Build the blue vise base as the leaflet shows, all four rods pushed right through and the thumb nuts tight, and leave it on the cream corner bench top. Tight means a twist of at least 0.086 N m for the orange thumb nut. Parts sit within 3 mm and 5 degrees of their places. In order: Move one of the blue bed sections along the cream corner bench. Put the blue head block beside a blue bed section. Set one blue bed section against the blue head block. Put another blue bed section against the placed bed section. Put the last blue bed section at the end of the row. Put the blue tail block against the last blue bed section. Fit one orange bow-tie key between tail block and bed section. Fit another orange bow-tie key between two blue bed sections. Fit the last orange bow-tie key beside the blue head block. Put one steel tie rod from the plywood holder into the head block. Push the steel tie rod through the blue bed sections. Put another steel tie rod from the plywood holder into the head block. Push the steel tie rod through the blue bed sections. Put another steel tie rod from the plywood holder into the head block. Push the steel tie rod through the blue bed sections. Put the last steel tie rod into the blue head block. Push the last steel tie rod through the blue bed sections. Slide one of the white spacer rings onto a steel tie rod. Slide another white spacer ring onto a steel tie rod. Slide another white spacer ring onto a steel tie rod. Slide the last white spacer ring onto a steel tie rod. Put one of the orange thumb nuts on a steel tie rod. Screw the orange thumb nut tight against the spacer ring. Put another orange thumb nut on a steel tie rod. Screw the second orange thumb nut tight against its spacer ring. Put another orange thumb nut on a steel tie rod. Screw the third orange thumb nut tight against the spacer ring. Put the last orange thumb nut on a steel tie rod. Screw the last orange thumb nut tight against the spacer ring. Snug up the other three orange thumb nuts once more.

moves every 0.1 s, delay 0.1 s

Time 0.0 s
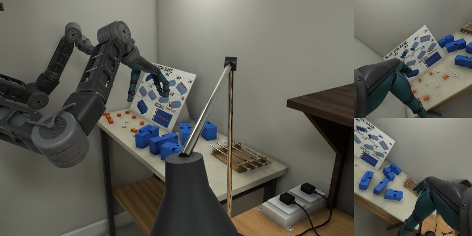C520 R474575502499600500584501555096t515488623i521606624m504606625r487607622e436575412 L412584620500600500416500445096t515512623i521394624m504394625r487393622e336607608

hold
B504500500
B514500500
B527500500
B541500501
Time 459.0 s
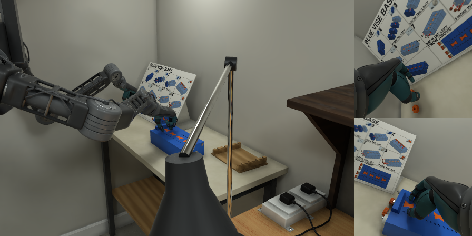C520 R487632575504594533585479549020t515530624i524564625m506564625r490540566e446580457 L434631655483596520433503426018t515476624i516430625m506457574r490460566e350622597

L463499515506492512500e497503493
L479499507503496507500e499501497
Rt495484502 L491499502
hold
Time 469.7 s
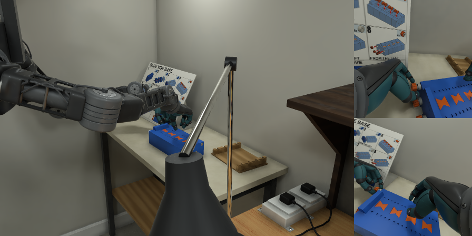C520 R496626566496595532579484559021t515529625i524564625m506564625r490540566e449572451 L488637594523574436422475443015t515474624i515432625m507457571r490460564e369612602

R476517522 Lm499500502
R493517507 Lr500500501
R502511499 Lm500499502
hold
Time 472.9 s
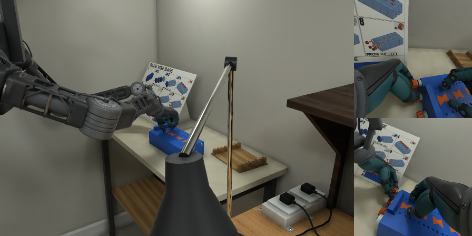C520 R488632574501594533579479558018t516531624i524564625m506564625r490540566e447578456 L486639592521574436422473443016t515475624i515430626m506456574r490460566e367614601

L506483506
L517494513i501506499
Rt494489502 L515510511i500504499
L504520504i500501500
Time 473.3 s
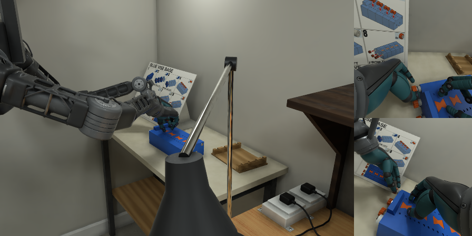C520 R489632574501594533579479558020t515530624i524564625m506564625r490540566e447578456 L491636596521574436422473444016t515475624i515432625m506456574r490460566e371611602

Rt494489502 L490519495
L479510486t499493499
L482493487t499495499
L492482496
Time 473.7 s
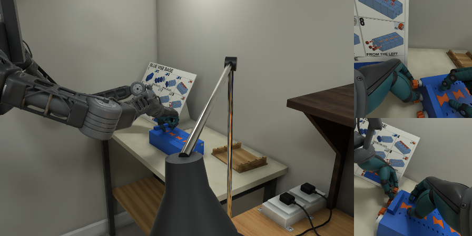C520 R488632574501594533579479558019t515531624i524564625m506564625r490540566e447578456 L486639592521574436422473443016t515474624i515430626m506456574r490460566e367614601

L506483506t499500500
L517493513t500501500
L515510511i500504499
Rt495488501 L504521504i500501499
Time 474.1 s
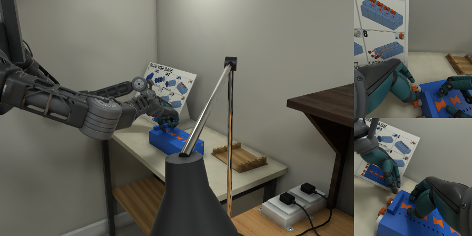C520 R489632574501594533579479558020t515530624i524564625m506564625r490540566e447578456 L491635596521574436422473444016t515474624i515432626m506456574r490460566e371611602

L490519494
L479511486t498493499i500499500
L481493487t499494500
L492482496t500498500
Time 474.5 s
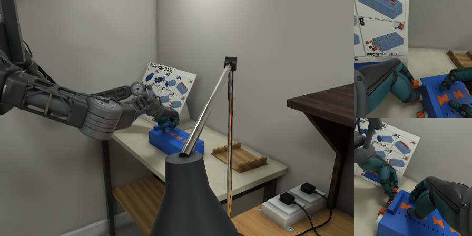C520 R489632574501594533579479558019t515530624i524564625m506564625r490540566e447578456 L486640593521574436422473443016t515475624i515432625m506456574r490460566e368613601

L507484505
Rt495488502 L517494512t500501500i501506499
R498515497 L514509512i500505500
L504520505i500501500
